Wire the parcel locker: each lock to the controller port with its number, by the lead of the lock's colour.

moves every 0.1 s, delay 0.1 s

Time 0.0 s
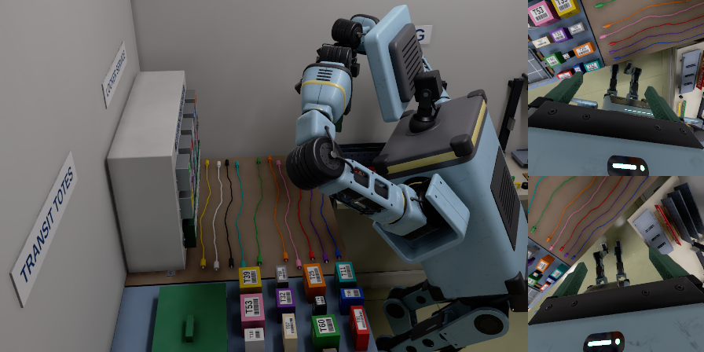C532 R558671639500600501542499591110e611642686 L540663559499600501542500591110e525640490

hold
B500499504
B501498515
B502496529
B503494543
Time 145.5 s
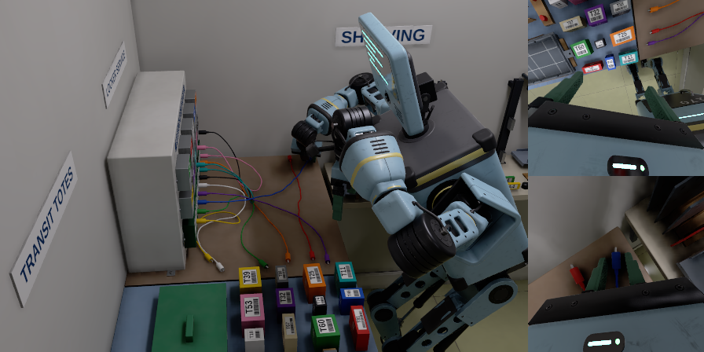C532 R539760699515582556597500475031e588692714 L545680510499600501539500592110e573658445

R500501500500500500468
hold
hold
hold
hold
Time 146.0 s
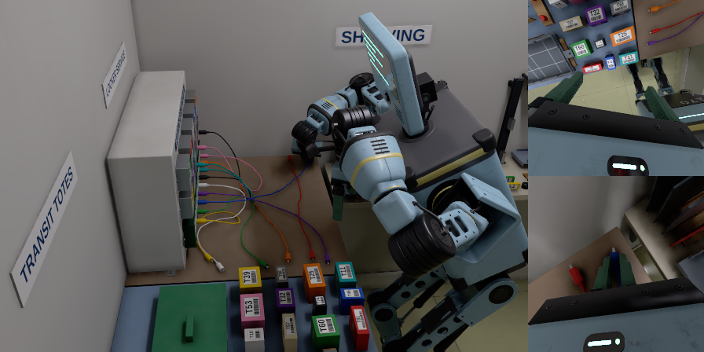C532 R540760699515582556597500475014e588692714 L545680510499600501539500592110e573658445

hold
hold
hold
R498485500500496501500
R497469498500491501500
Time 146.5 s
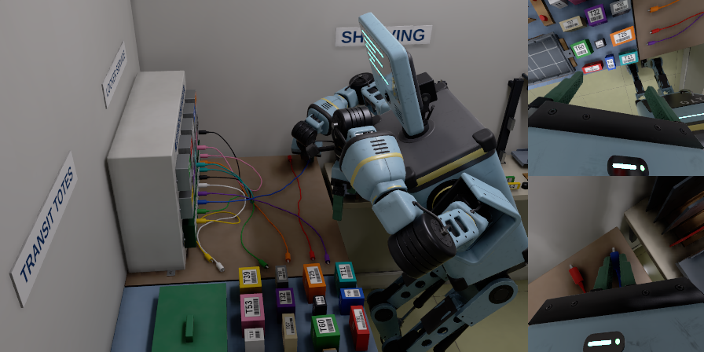C532 R539758699513582556597500477014e590692715 L545680510499600501539500592110e573658445

R497461491500487500500
R495461485500483500500
R489462483500481500500
R484463482500482500500
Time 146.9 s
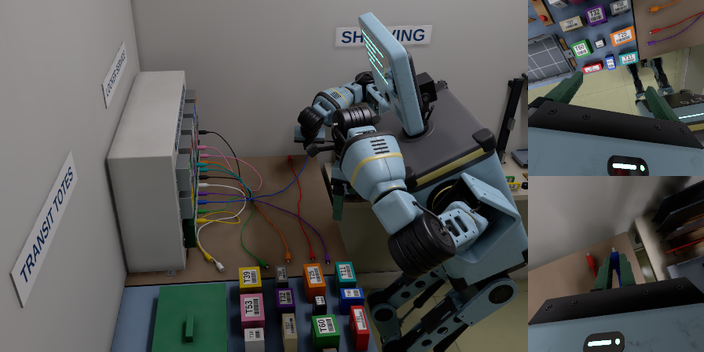C532 R537741693499582557600501501014e592690715 L545680510499600501539500592110e573658445

R482463482500482499500
R481464481500481499500
R480465481500481500500
R480465480501481501500e484488496 Le500500500
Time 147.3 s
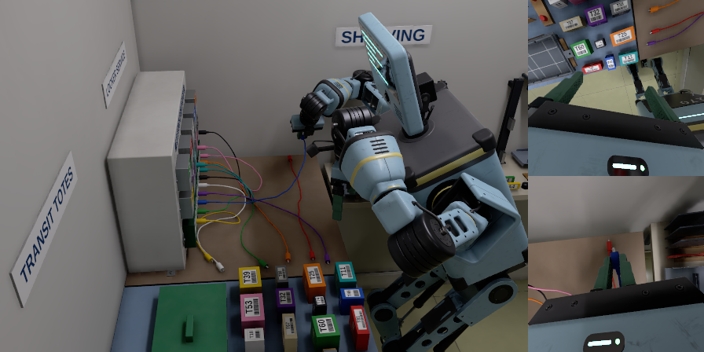C532 R528725685483582554596500529014e586687714 L545680510499600501539500592110e573658445

R479466479500482501500e484485494
R477467479500482500500
R475470478500481500500
R473471477500481500500
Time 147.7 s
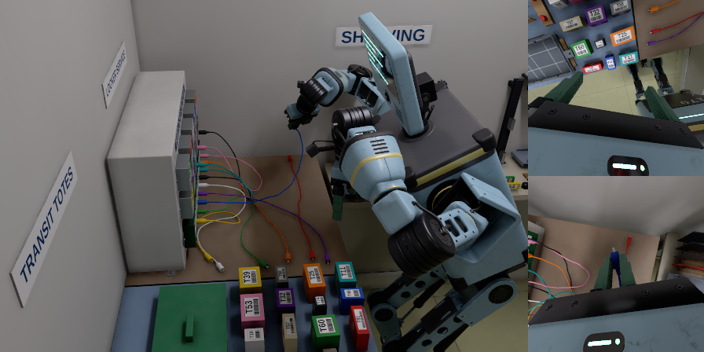C532 R518711675468582548584500555014e579681711 L545680510499600501539500592110e573658445

R471474476500481500500
R470477475500482501500
R468481473500482501500
R466484473500481500500
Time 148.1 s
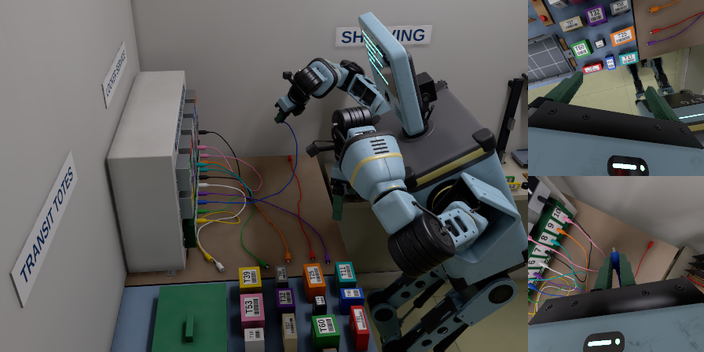C532 R505700664456582537565500576014e569676706 L545680510499600501539500592110e573658445

R465486475500481500500e482489488
R464486476500481501500e484488488
R463486479500481501500
R461487482500482501500
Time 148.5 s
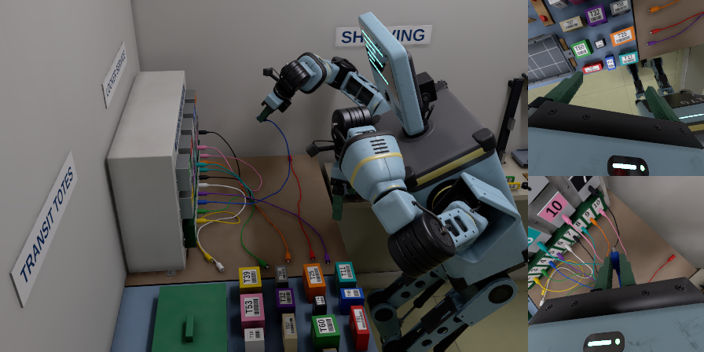C532 R489694653448582523540500592014e561671700 L545680510499600501539500592110e573658445

R459488486500482501500
R458488490500481501500
R457491493499481501500
R457496494499482500500e486497487
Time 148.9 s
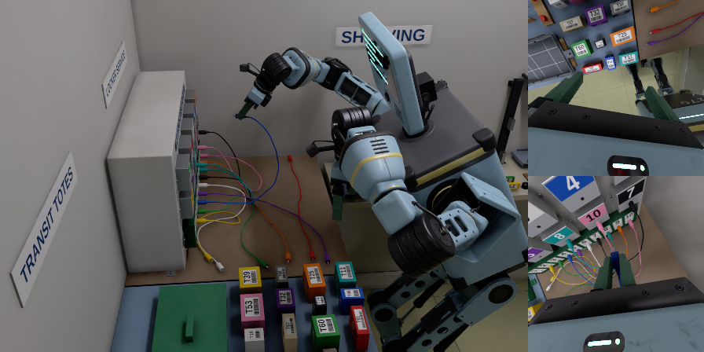C532 R471689648443582507513500599014e554670695 L545680510499600501539500592110e573658445

R458506495500483500500
R461512496500485501500
R466513497500491501500
R474507498
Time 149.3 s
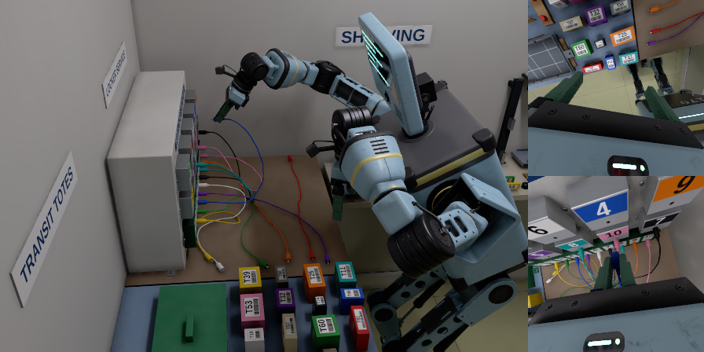C532 R454693646443582495491500600014e547671688 L545680510499600501539500592110e573658445

R486503499
hold
hold
hold
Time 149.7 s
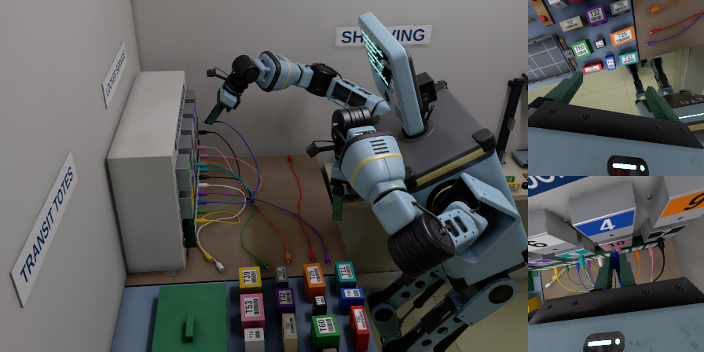C532 R450693645443582495491500600014e545672686 L545680510499600501539500592110e573658445

hold
hold
R494501500
R488502500
R487502499
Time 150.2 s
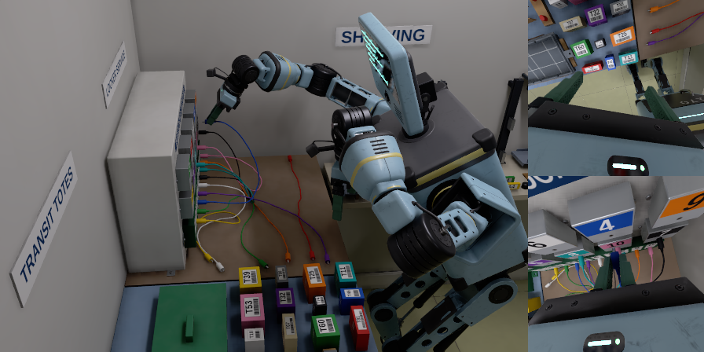C532 R448694645443582495492500600014e543672684 L545680510499600501539500592110e573658445

R489501499
R491500500
R491500499
R492500499500500501500
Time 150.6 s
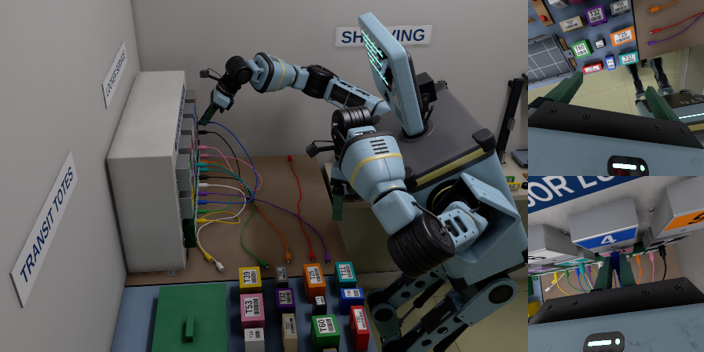C532 R444694645443582495492500600014e540672681 L545680510499600501539500592110e573658445

R491500500500500502500
R490500500500500503500
R489500500500500504500
hold
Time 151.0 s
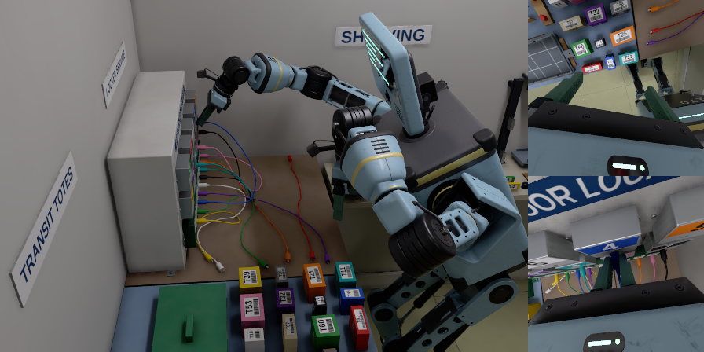C532 R442694645442581495491500600014e539672680 L546680510499600501539500592110e573658445

hold
hold
R496500501500501501500
R501500501500501499500e503496502
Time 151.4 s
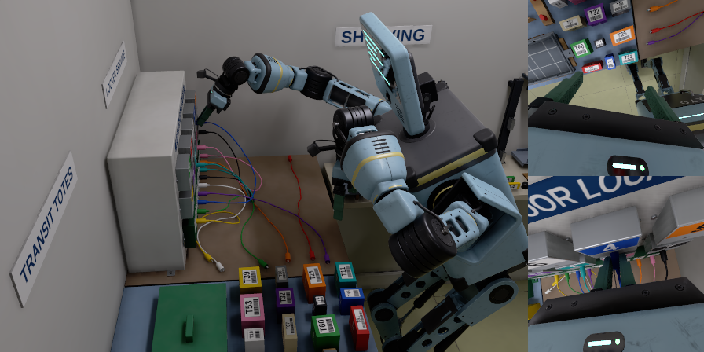C532 R442694645442581495491500600014e539672679 L546680510499600501539500592110e573658445

R501500501
hold
hold
hold
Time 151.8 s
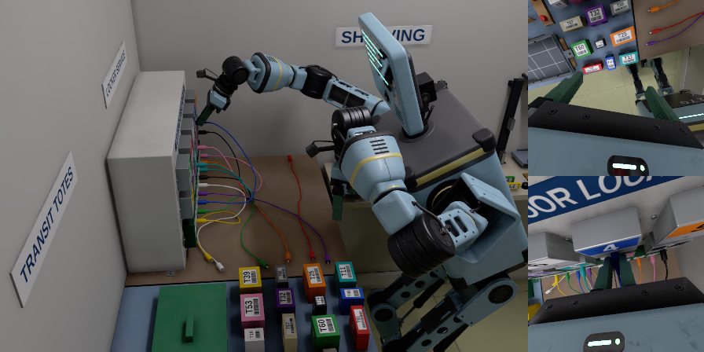C532 R442694645442582495492500600014e540671680 L545680510499600501539500592110e573658445

R501500501500500500518
hold
hold
hold
R501498499
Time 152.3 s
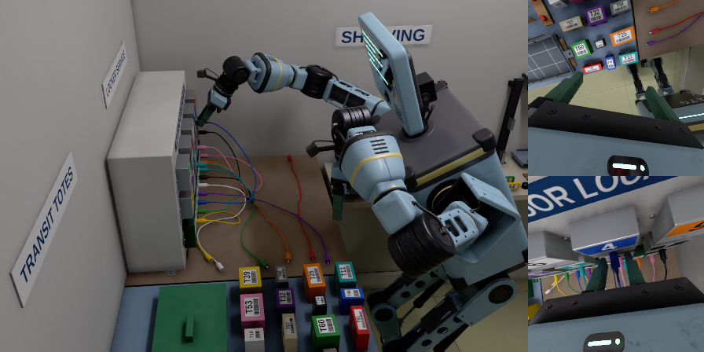C532 R442694645442582495492500600032e540671680 L545680510499600501539500592110e573658445

R508487498500498500500
R517478495500496500500
R529483484500491500500
R538496473500486500500
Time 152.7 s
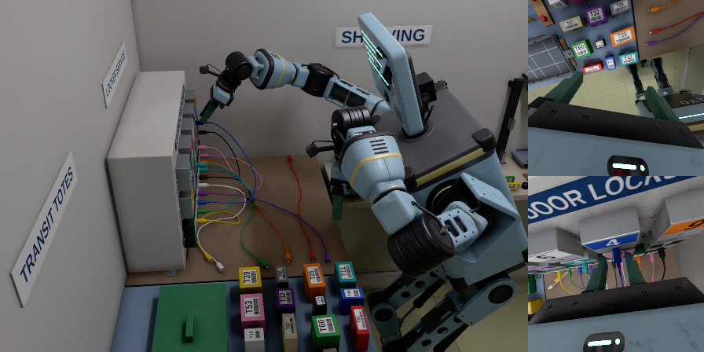C532 R447688643443582492487500599032e543669683 L545680510499600501539500592110e573658445

R541506467500484500500e513504517
R540512465500484499500e512503514
R540515463500484499500
R540517463500484500500
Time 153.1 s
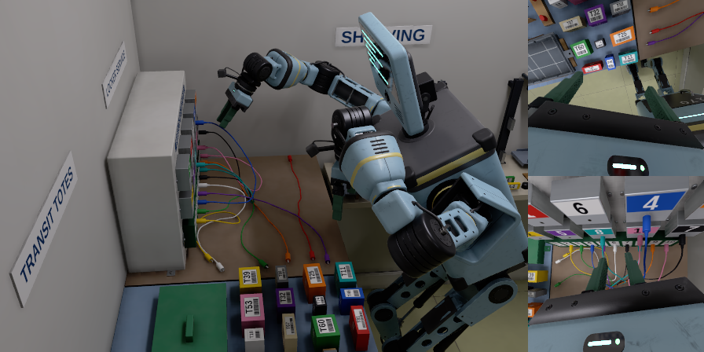C532 R465691629446582479464500593032e548672690 L545680510499600501539500592110e573658445

R539519465500484500500
R539521466500483499500
R539522467500483499500
R539523467500484500500e502506503
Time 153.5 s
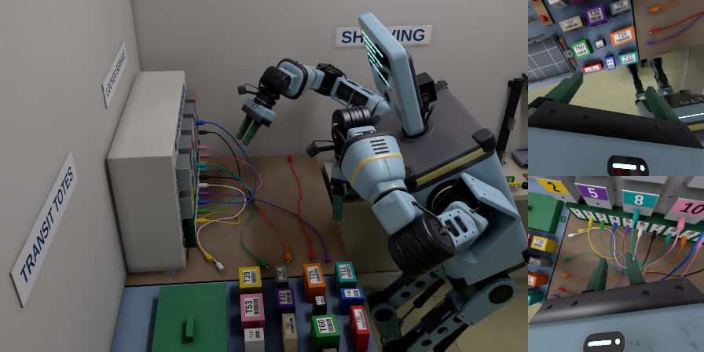C532 R483699614453582467442500582032e550676693 L545680510499600501539500592110e573658445

R538524468500484500500e502506504
R539525469500484499500e499507501
R539527470500484499500e497510500
R538527471500484500500e495509497
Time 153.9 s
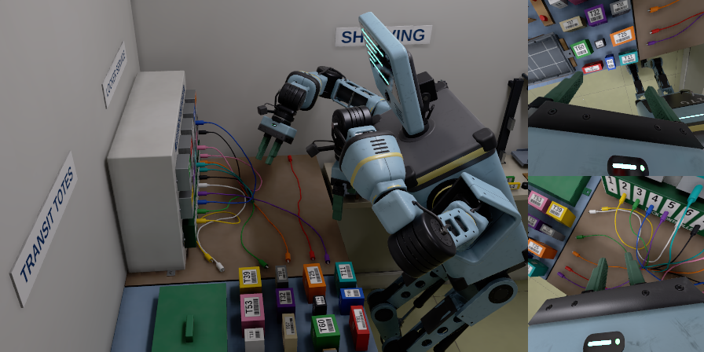C532 R500710600462582457425500566032e550679693 L545680510499600501539500592110e573658445

R537527472500484500500
R538528472500483500500
R538528472499484499500
R538528472500484499500
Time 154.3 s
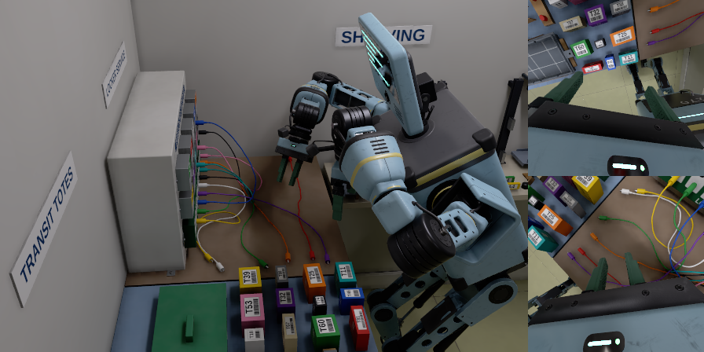C532 R517722588474582449411499545032e546684690 L545680510499600501539500592110e573658445

R538529472500484500500
R538529472500484500500e483512480
R537528472500484500500e482512477
R535528471500484500500e481515473
